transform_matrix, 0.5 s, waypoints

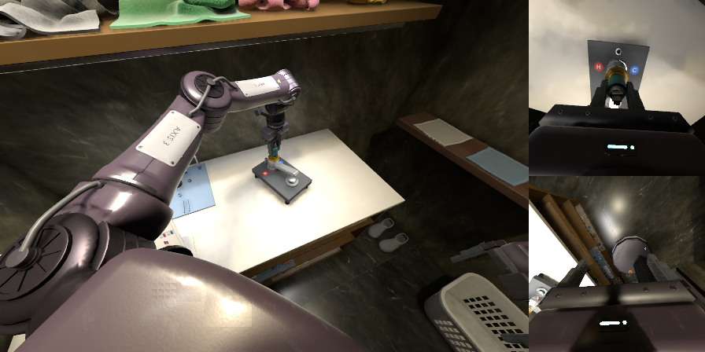R 356 -301 294, 0 0 -100, -87 -50 0, 110. L 651 276 175, 0 0 -100, 95 -32 0, 32. Base. Camera 124 36 686, 56 31 -77, 48 -88 0
right matrix: 0.502 -0.865 0.001 0.356 -0.865 -0.502 0.000 -0.301 0.001 -0.001 -1.000 0.294; gripper: 0.110
left matrix: 0.318 0.948 0.000 0.651 0.948 -0.318 0.000 0.276 0.000 0.000 -1.000 0.175; gripper: 0.032
base: 0.000 0.000 0.000

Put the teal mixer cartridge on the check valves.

right matrix: 0.509 -0.861 -0.001 0.356 -0.861 -0.509 0.002 -0.301 -0.002 0.000 -1.000 0.293
left matrix: 0.330 0.944 0.003 0.651 0.944 -0.330 0.001 0.276 0.002 0.003 -1.000 0.169; gripper: 0.000
